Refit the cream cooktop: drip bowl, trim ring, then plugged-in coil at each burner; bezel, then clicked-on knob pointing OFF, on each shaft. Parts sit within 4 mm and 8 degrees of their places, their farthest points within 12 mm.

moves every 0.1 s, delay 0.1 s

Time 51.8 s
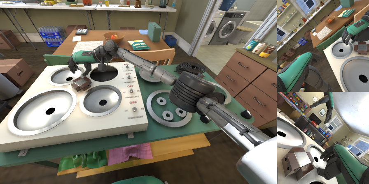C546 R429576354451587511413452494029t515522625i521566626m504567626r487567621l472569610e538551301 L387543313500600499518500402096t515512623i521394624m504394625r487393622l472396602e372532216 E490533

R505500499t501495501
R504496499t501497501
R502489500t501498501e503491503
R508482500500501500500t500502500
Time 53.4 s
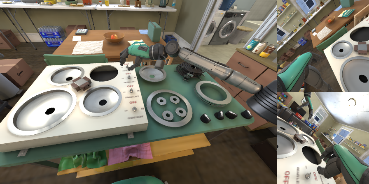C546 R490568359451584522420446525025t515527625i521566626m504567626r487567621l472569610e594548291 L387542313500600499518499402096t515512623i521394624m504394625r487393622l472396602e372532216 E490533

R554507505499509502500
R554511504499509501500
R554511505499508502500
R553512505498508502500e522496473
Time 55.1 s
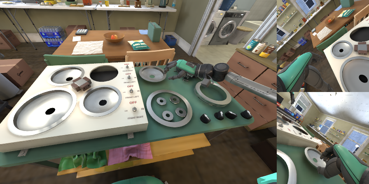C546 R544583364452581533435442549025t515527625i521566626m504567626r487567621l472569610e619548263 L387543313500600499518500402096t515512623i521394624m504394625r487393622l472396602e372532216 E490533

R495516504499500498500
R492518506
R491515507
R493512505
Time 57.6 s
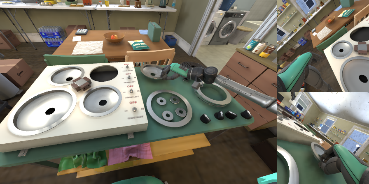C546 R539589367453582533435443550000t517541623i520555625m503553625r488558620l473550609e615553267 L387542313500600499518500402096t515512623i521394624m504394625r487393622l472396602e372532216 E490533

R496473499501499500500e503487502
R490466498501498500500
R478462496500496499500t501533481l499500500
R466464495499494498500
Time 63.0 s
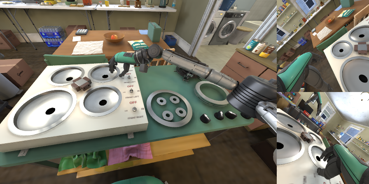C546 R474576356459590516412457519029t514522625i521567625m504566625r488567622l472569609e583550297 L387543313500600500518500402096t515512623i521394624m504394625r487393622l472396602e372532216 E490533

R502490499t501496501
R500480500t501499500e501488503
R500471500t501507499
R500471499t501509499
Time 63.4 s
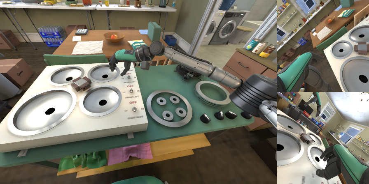C546 R475572356459590516412457519034t514518626i521567625m504566625r488567622l472569609e584547297 L387542313500600499518500402096t515512623i521394624m504394625r487393622l472396602e372532216 E490533

R500476499
R500486499t500505499
R500494500
hold
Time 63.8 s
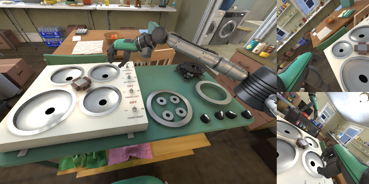C546 R475562355459590516412457519026t515526625i521567625m504566625r488567622l472569609e584543298 L387542313500600500518500402096t515512623i521394624m504394625r487393622l472396602e372532216 E490533

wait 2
Rt500498500i500502501m500499499
Rt500489502i499512503m500489492r500494497l500498499
Rt500475502i497526502m501481476r501478482l504485493
Rt500466499i495532498m502481462r502474464l507473478
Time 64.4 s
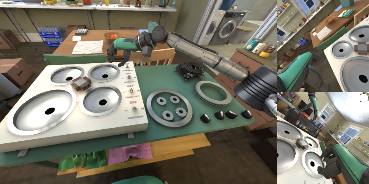C546 R475561355459590516412457519027t515525625i521570626m504564623r488566621l473568609e584543298 L387542313500600499518500402096t515512623i521394624m504394625r487393622l472396602e372532216 E490533

Rt500471497i495526496m502490462r503481452l506473461
Rm501496476r501495467l503486459
R500499500t500492498m500497490r500499484l501496475
Rm500499494r500500497l500501489
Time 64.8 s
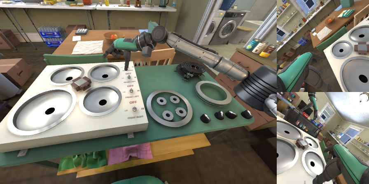C546 R475561355459590515412457519069t515490624i516604624m506545580r490539573l479538571e584543298 L387542313500600499518500402096t515512623i521394624m504394625r487393622l472396602e372532216 E490533

Rt500503501r500500495l500501496
R505501498500500499500t500510501i500494501r500501496
R513504495500499498500t500511501i500489501
R523508492499498497500t500512500i500489501
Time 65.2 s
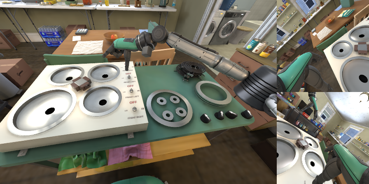C546 R476561355460590515412457519067t515492624i515604624m506544574r490540567l479539560e585543298 L387542313500600499518499402096t515512623i521394624m504394625r487393622l472396602e372532216 E490533

R533511489498497495500t500509497i499488495
R541513486498496494500t500510491i500487487e527498484
R545515484498495493500t501513483i501486483e529497480
R547515483498495493500i502489487e529498478
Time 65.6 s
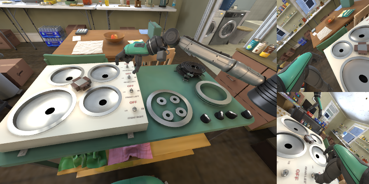C546 R490566350465593512408463516043t515506622i515586620m506544574r490540566l479539560e594543292 L387542313500600499518499402096t515512623i521394624m504394625r487393622l472396602e372532216 E490533

R548516483498495493500t501510490i501490494
R548517483498495492500t500503497i500497499
R548515483498495492500t500503499i500496500
R548516482498495492500t500502500i500499500
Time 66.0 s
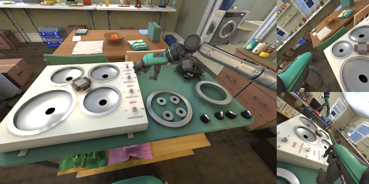C546 R511573343475596508404474510025t516518607i517573608m506544574r490540566l479539560e606543282 L387542313500600499518499402096t515512623i521394624m504394625r487393622l472396602e372532216 E490533

R548516483498495492500t500504499i501495499m500500499r500500499l500500499
R548516483499495493500t500501500i500499500m500499500l501500500
R548516483499495493500t500501499i500498499
R548516483499495492500t501507498i501494498m500500498r500500498l500500499
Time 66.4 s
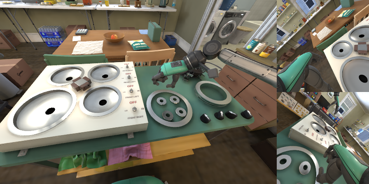C546 R532581336485599505401485504020t516521606i517570607m506544574r490540566l479539559e616541271 L387542313500600500518500402096t515512623i521394624m504394625r487393622l472396602e372532216 E490533

R548516483499495492500t501502500i500501500m500501500r500500501l500500501
R545515484499496493500r500500501
R539514486499496493500m500500502l500500501
R531511489499497494500
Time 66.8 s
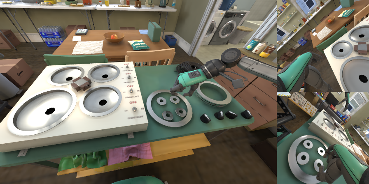C546 R553588328495600504400495497017t517524606i517569607m506544573r490540566l479539560e622537259 L387542313500600499518500402096t515512623i521394624m504394625r487393622l472396602e372532216 E490533

R522507493499498496500
R513504496
hold
hold
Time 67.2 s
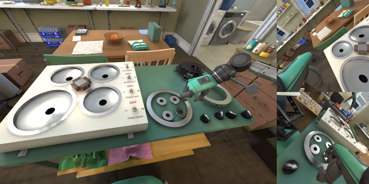C546 R564591325501600502400501494019t517523606i517571607m506543575r490540566l479539560e624535255 L387542313500600499518500402096t515512623i521394624m504394625r487393622l472396602e372532216 E490533

R500501500
R500507500500499500500
R500514499499498500500
R500516499
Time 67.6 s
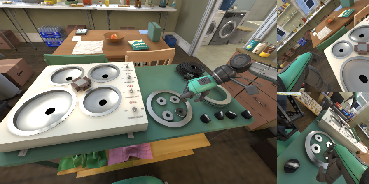C546 R564593325501600502400501493019t517523606i517571607m506543575r490540566l479539560e624535255 L387542313500600500518500402096t515512623i521394624m504394625r487393622l472396602e372532216 E490533

R500514500
R499511500
R499509500
R500506500
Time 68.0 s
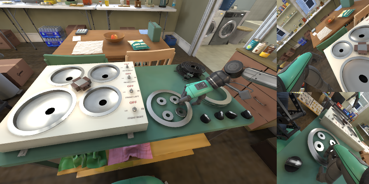C546 R564599324501600501400501492019t517523606i517571607m506543575r490540566l479539560e623537256 L387542313500600499518500402096t515512623i521394624m504394625r487393622l472396602e372532216 E490533

hold
hold
Rt500505500i500496501
hold
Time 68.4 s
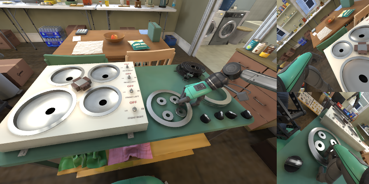C546 R564600324501600502400501492019t517523606i517571607m506543575r490540566l479539560e623537256 L387542313500600500518500402096t515512623i521394624m504394625r487393622l472396602e372532216 E490533

Ri500496501
Ri500496501
Rt500501500i500496501
Rt500501500i500496501
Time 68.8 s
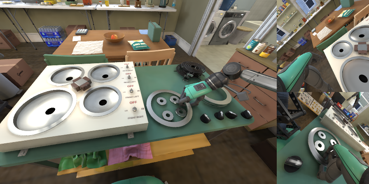C546 R564600324501600502400501492012t517528606i517566607m506543575r490540566l479539560e623537256 L387542313500600500518500402096t515512623i521394624m504394625r487393622l472396602e372532216 E490533

Rt500503500i500496501
Rt500503500i500495500
Ri500500501
Rt501502498i501497498m500500499r500500499l500500499
Rt501507497i501493497m500500497r500500497l501500497
Rt501510495i502490495
R501495500m500500497r500500497
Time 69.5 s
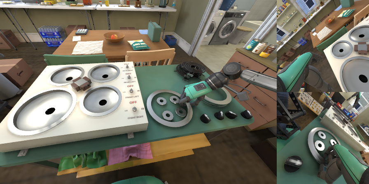C546 R564600324501600501400501492008t518530606i518562607m506543573r490540565l479539559e623537256 L387542313500600499518500402096t515512623i521394624m504394625r487393622l472396602e372532216 E490533

R501486500500500501500t501510496i502489496m500500497r500500497l501500497
R500474500500500503500m500500497
R501464499500500506500m500500497r500500497
R501464499500500508500i502489494m500500497r500500497l500500498
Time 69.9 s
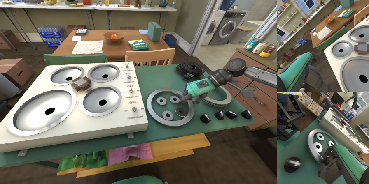C546 R564594324499600501400499492006t518532605i518562608m506544569r490540562l479539555e624536255 L387542313500600499518499402096t515512623i521394624m504394625r487393622l472396602e372532216 E490533

R501471500499499507500
R501482500499499504500i502488493m500500497r500501497l500501498
R500492501
Rt501507498m500500497l500501499
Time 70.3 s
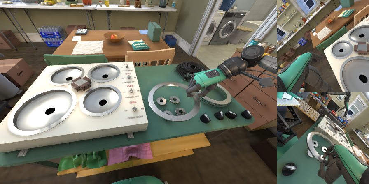C546 R564582324490599501401490491005t518533605i518562609m506544566r490540559l479540553e624534253 L387542313500600500518500402096t515512623i521394624m504394625r487393622l472396602e372532216 E490533

hold
R500500499500500501500i502488492m500501498r499501499l500501499
hold
hold
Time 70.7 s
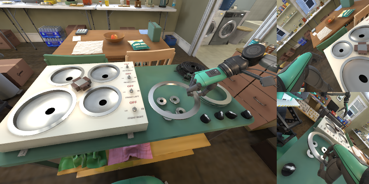C546 R564582324489599501401489491005t518533605i518562609m506544563r490541557l479541552e624534253 L387542313500600499518500402096t515512623i521394624m504394625r487393622l472396602e372532216 E490533

R500492500t501512495i504484489r500502499
R499483500t501514494i504482488
R494474500500501500500t501515494i504481487
R486469500
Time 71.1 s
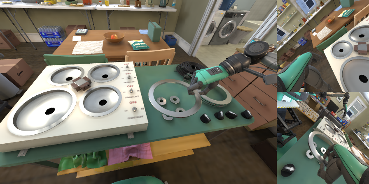C546 R564578324489599501401489492006t518533605i518562608m506545563r490543556l478541551e624534253 L387542313500600499518499402096t515512623i521394624m504394625r487393622l472396602e372532216 E490533

R473467500500501501500
R461471499500502501500e494501518
R453477499500503501500e492501521
R450482498500503501500e489502525
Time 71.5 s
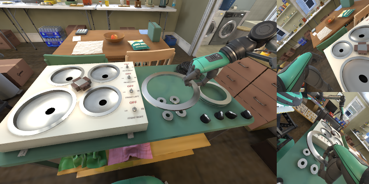C546 R553565324489599501401489494005t518533605i519562608m506545563r490543556l478541551e623534258 L387542313500600499518500402096t515512623i521394624m504394625r487393622l472396602e372532216 E490533

R448487497500503501500e486504528
R448490497500503501500e485504527
R448494495500503502500e483503527
R448496494501503502500e481503527
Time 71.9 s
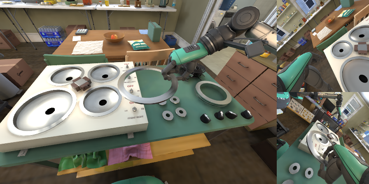C546 R530559324488599501401488498005t518533605i519562608m506545563r490543556l478541551e617536270 L387543313500600499518499402096t515512623i521394624m504394625r487393622l472396602e372532216 E490533

R448498494501503502500e477503529
R447499493500503502500e476501528
R447501492500503502500
R448502491501503501500
